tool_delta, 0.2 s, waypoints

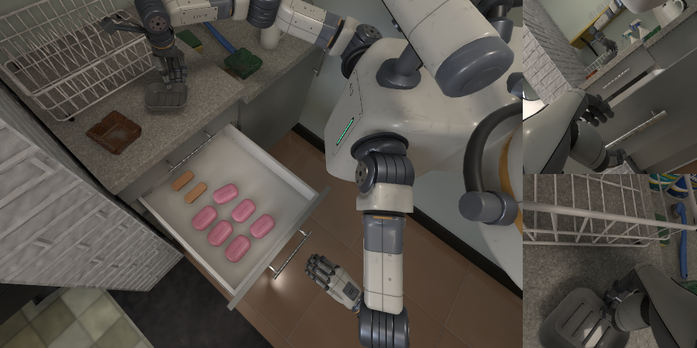R -227 561 558, 5 92 -39, -17 39 90, 0, tips 16 39 124, 21 52 126, 4 51 124, -12 48 122, -27 49 109. L 235 795 87, -53 70 48, 53 71 -46, 50, tips 15 -14 125, 21 -79 125, 4 -79 125, -12 -80 122, -28 -81 110. Camera 878, 7 89 44, 100 -8 0

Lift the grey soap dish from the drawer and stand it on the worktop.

R499502505500500500500t501533483i497476487m500496498r501496498l500501500 L500500500500500500499t500500499i500500500m500500500r500500500l500500500
